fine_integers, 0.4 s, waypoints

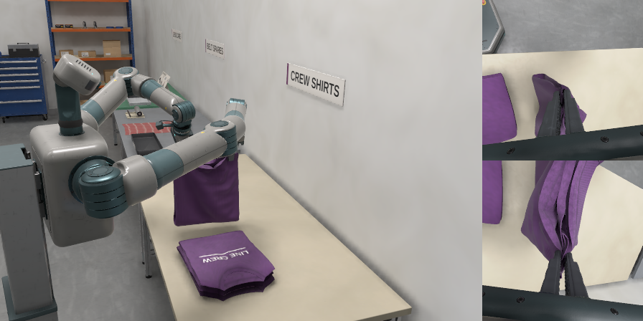R 725 269 1140, 13 41 -90, 12 90 42, 9. L 498 300 1141, 6 42 -91, 13 90 42, 8. Base. Camera -172 -1291 1750, 49 81 -33, 86 -52 1
72451,26865,114035,2282,29573,6523,861,49819,29964,114079,2106,30332,6682,768,0,0,0

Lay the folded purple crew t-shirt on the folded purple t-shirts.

72518,26865,114014,2281,29572,6545,478,49873,29964,114064,2100,30339,6686,677,-2265,-5817,17
